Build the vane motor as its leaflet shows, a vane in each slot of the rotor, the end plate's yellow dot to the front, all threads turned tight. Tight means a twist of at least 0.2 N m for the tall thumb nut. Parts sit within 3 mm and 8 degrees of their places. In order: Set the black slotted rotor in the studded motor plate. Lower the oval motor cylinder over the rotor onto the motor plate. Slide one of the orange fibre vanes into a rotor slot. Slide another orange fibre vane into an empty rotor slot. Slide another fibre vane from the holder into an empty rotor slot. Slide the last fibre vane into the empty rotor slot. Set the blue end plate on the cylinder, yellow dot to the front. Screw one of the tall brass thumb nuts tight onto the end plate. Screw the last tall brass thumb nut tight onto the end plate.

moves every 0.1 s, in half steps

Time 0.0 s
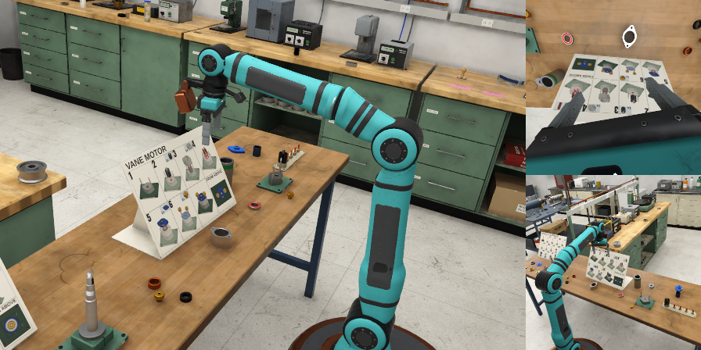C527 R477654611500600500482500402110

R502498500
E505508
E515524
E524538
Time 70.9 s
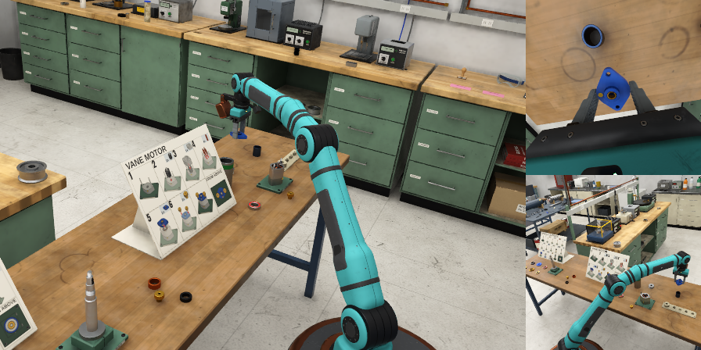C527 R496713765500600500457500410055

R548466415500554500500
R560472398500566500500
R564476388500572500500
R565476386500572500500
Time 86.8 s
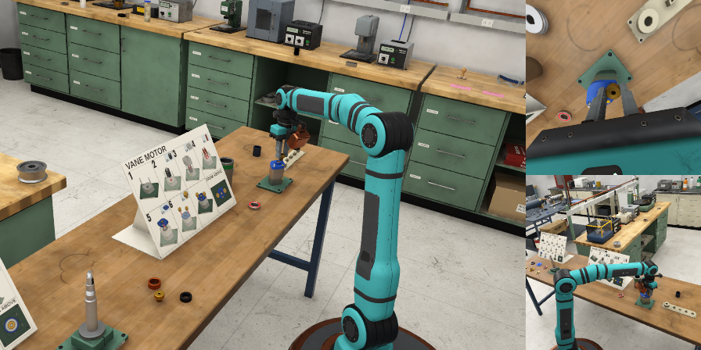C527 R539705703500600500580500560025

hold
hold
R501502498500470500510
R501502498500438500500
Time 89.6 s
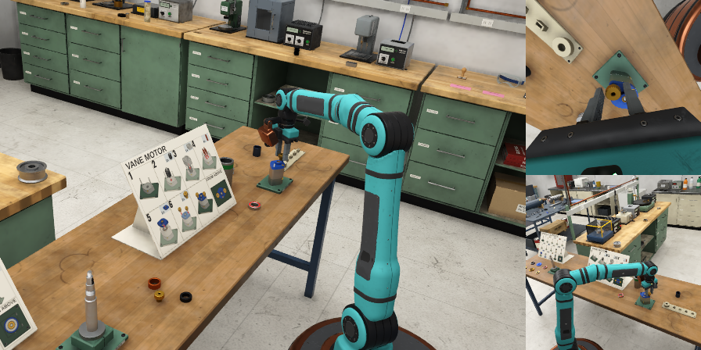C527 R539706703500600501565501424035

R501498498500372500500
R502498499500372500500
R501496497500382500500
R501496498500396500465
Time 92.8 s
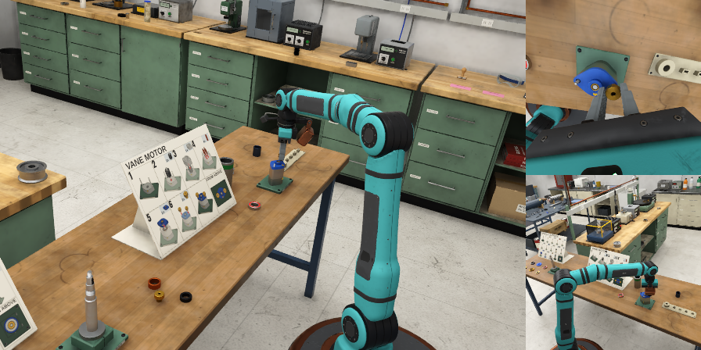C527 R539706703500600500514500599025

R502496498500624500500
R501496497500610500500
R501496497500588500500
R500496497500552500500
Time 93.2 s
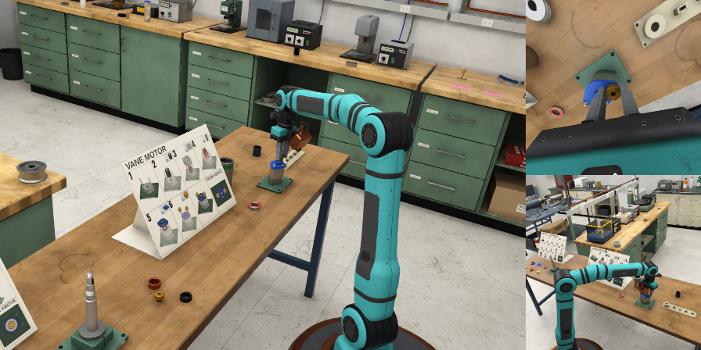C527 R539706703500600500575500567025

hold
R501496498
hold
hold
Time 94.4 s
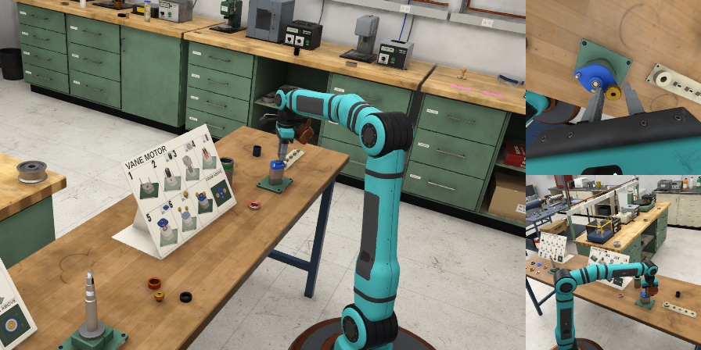C527 R539706703500600500472500596035

R502496498500372500500
R502498496500370500500
R502498497500372500500
R503496497500372500500
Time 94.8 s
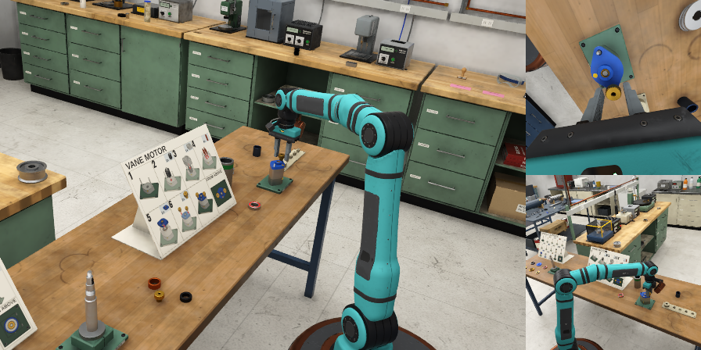C527 R539706703500600500411500545035

R502496499500372500500
R501498497501372502500
R502498498500372502500
R502496498500372500500
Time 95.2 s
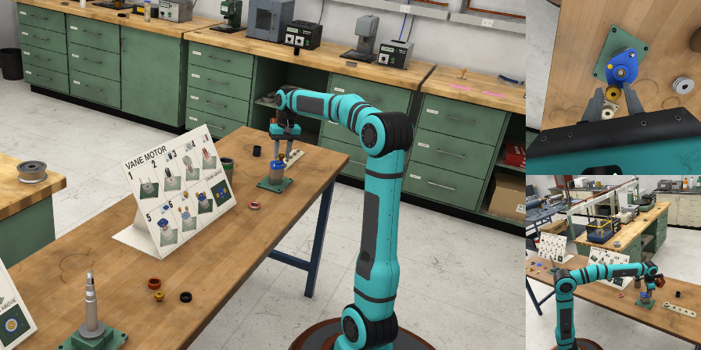C527 R539706703500600500406500466035

R500496498500372500500
R501498498500372500500
R501498498502372501500
R502496499501372502500
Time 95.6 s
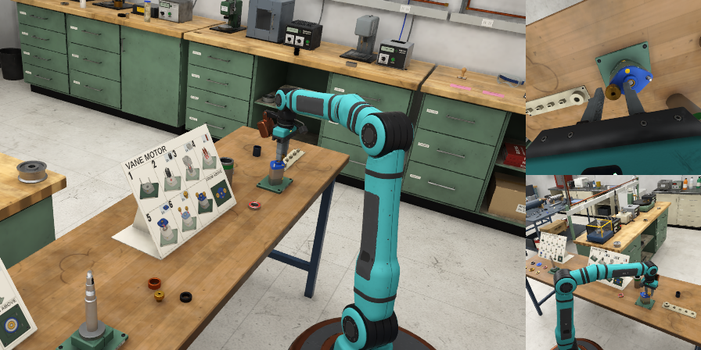C527 R539706703500600500460500408035

R501496497500372500500
R501498497500372500500
R502498498500370500500
R502498498500370500500
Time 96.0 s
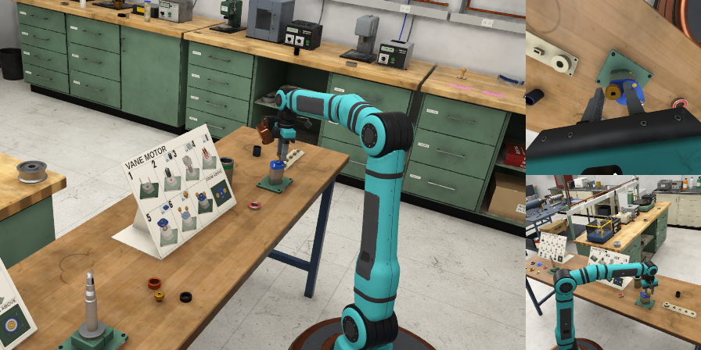C527 R539706703500600500540501408035

R503496499500372500500
R501496498500372500500
R501496498500372500500
R500498497500372500500
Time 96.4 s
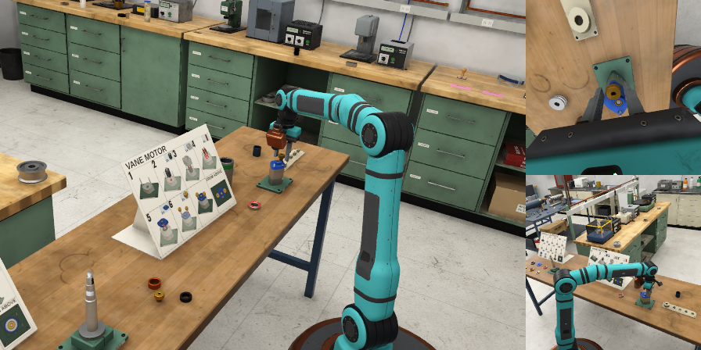C527 R539706703499600500594501466035

R501498497500382500500
R501498498500398498465
R502496498500446498500
R502496498500510500500
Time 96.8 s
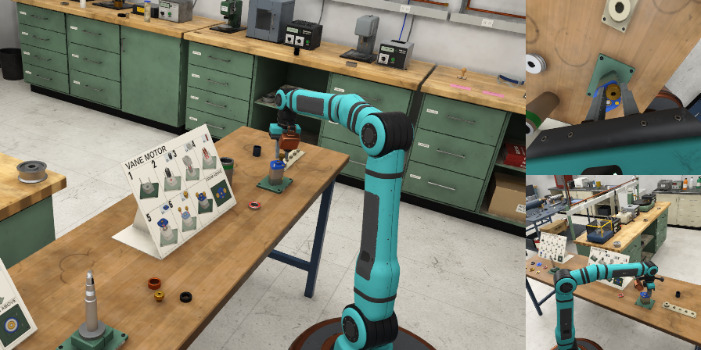C527 R539706703500600500598500518025

R500496498502568500500
R500496498500604500500
R502496498500622500500
R502496498500628500500
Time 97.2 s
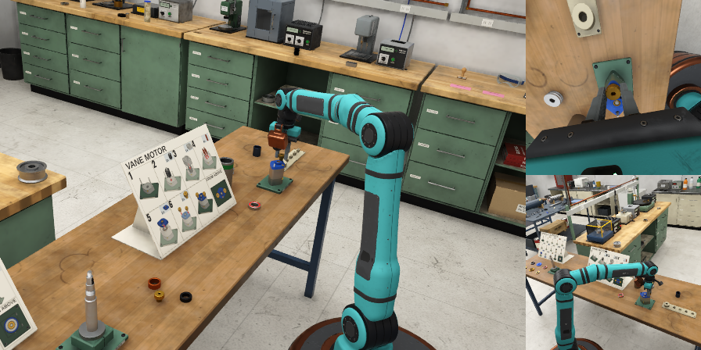C527 R539706703500600500589500455025

R501496497500628500500
R502496499500628500500
R501496499500628500500
R501496498500628500500
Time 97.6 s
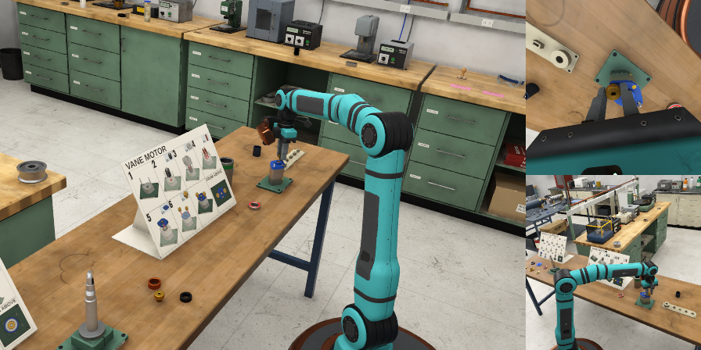C527 R539706703500600500529500404025

R501496498500628500500
R502496498500630500500
R502496498500630500500
R502496498500628500500
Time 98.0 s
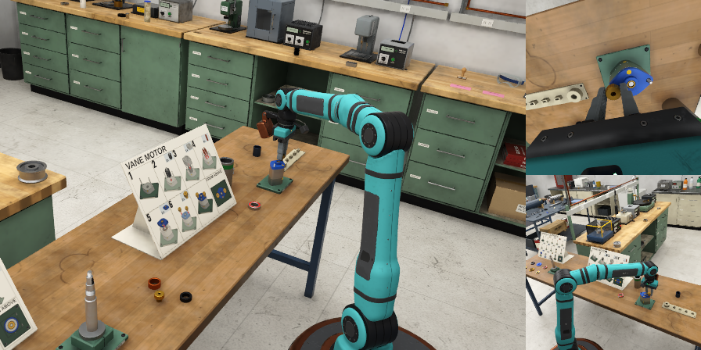C527 R539706703500600500450500414025

R501496497500628500500
R500496497500628500500
R503496497500628500500
R502496497500628500500
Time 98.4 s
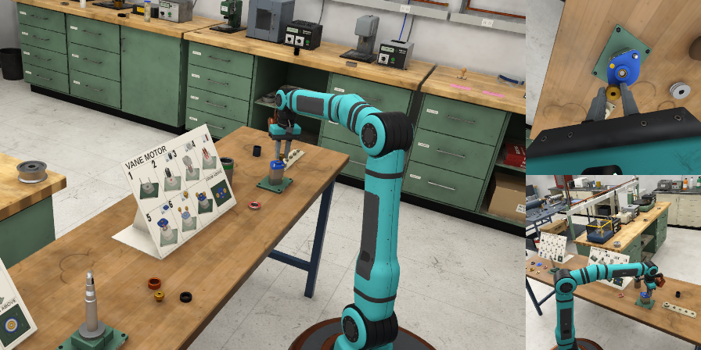C527 R539706703500600500403500477025

R501496496500628500500
R500496498500628500500
R502496498500628500500
R501496498500628500500
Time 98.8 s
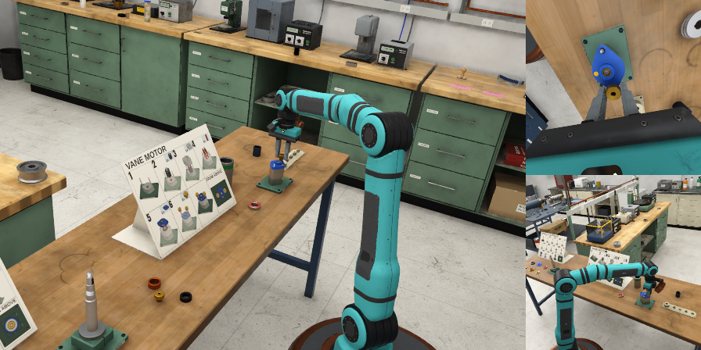C527 R539706703500600500417500555025

R501496497500630500500
R500496497500630500500
R500496497500628500500
R501496498500628500500
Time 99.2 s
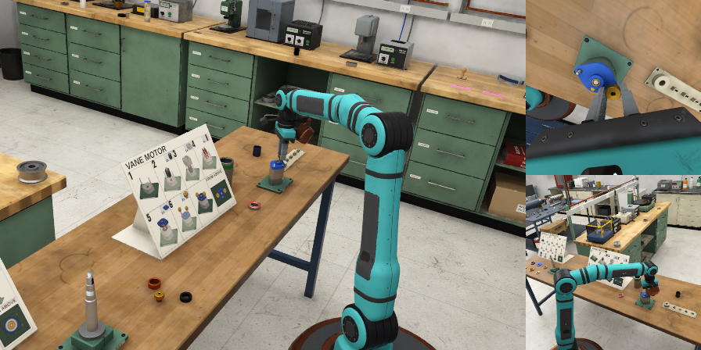C527 R539706703500600500483500599025

R501496498500628500500
R500496498500628500500
R502496498500624500500
R501496497500610500500
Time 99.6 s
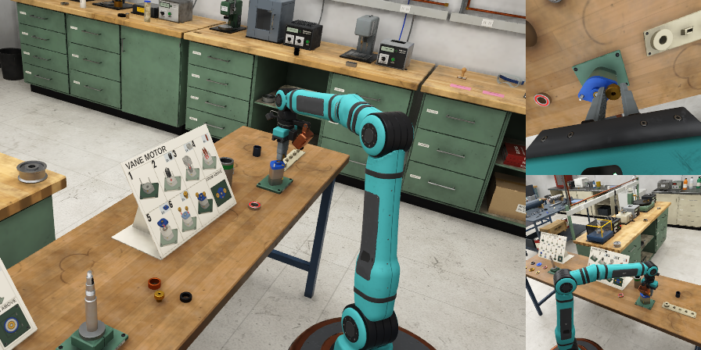C527 R539706703500600500559500581025

R501496497500588500500
R500496497500552500500
hold
hold
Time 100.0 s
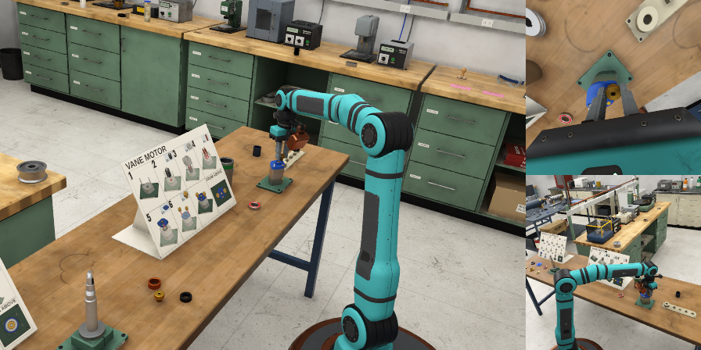C527 R539706703500600500581500559025

hold
R501496498500470500510
R501496498500436500500
R501496498500402500500
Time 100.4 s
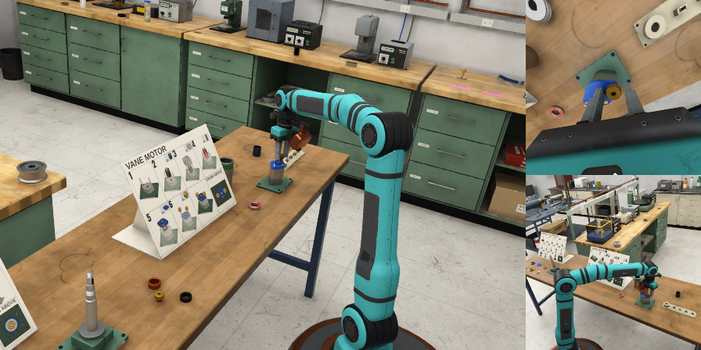C527 R539706703500600500565500576035

R501496499500384500500
R502496499500376500500
R501496497500374500500
R502498498500372500500
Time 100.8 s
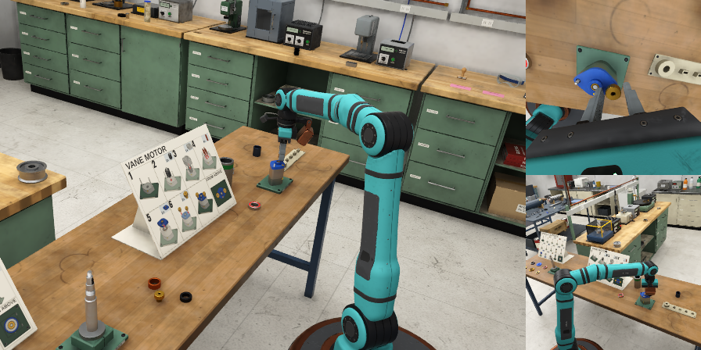C527 R539706703500600500492500600035

R502498498502372500500
R502498498502372500500
R502496496502372501500
R502496497500372500500
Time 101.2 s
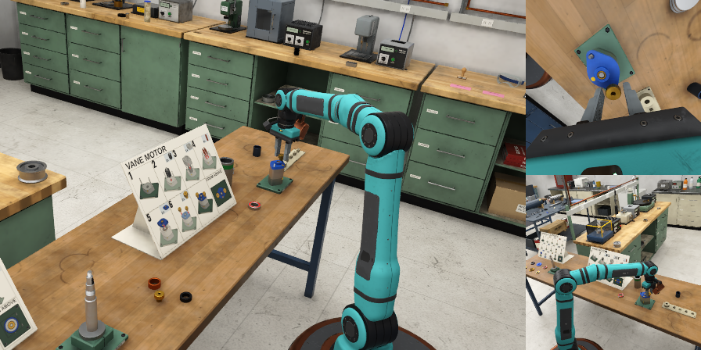C527 R539706703500600500422500562035

R501496499500372500500
R502498499500372500500
R501498497500372500500
R502498498500370500500
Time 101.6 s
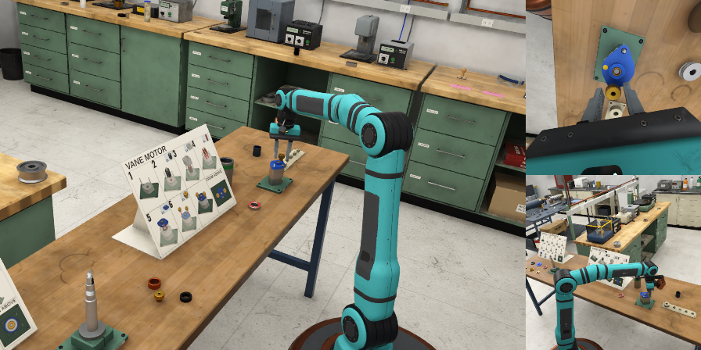C527 R539706703500600500401500486035

R502496498500370500500
R502496499500372502500
R501496498499372502500
R501498498500372500500
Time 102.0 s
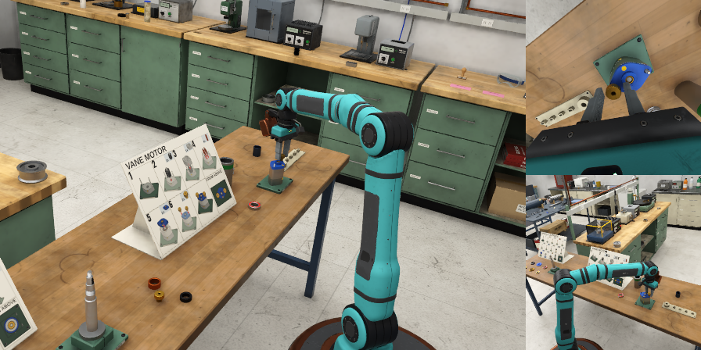C527 R539706703500600500443500418035

R500498497500372500500
R501498497500372500500
R501496497500372500500
R502496498500372500500
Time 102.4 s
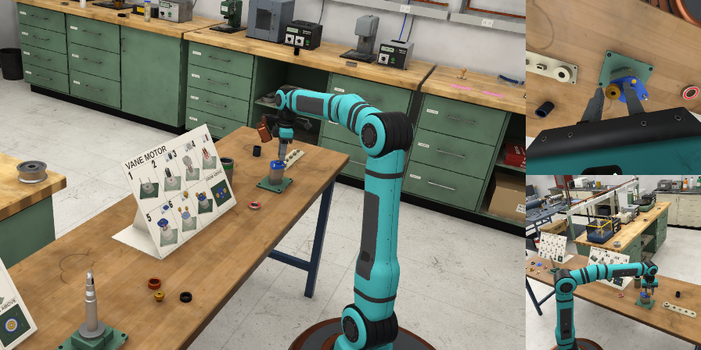C527 R539706703500600500520500402035

R502496498500372500500
R503498499500372500500
R501498498500372500500
R501498498500372500500
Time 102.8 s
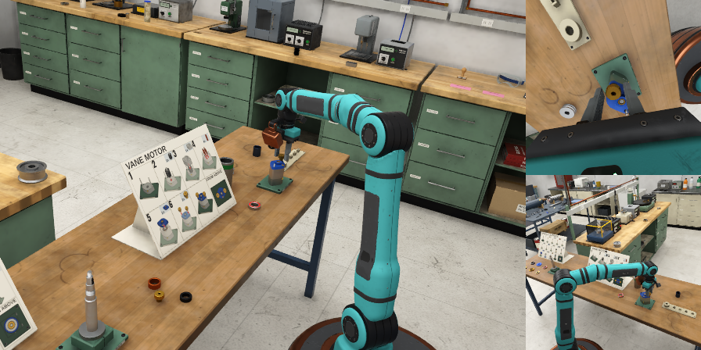C527 R539706703500600500585500448035

R500496497500372500500
R503496496500382500500
R501498498500396500465
R502498498500446500500
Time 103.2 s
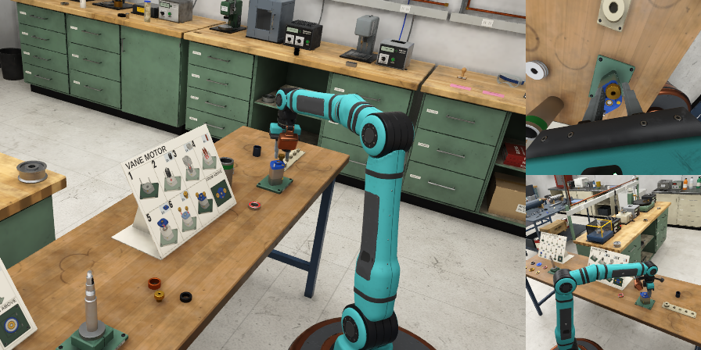C527 R539706703500600500599500516025

R502498498500510500500
R500498498500568500500
R500498498500604500500
R502498498500622500500
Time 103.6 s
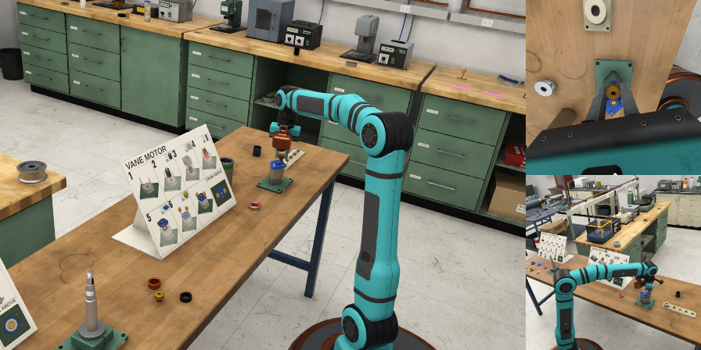C527 R539706703500600500597500474025

R502498498500628500500
R502498499500628500500
R502498499500628500500
R501498499500628500500
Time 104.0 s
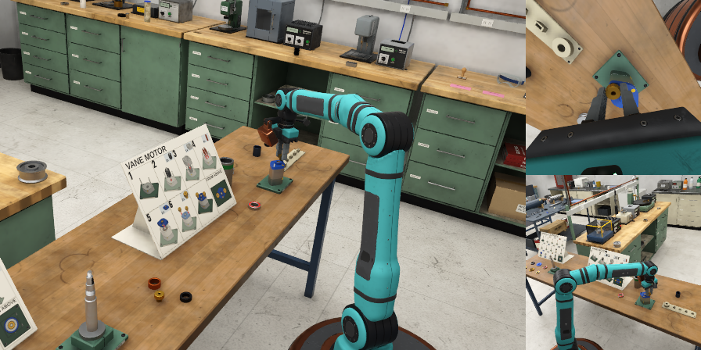C527 R539706703500600500548500412025

R501498498499628502500
R501498498499628502500
R502498498500630500500
R502496498500630500500
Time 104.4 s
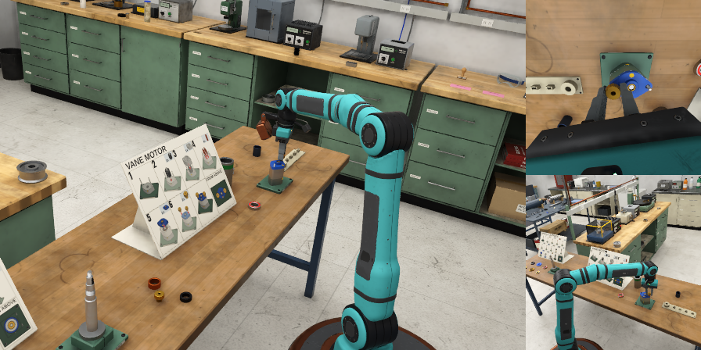C527 R539706703500600500468500405025

R502496498500628500500
R501496497500628500500
R502496496500628500500
R503496497500628500500
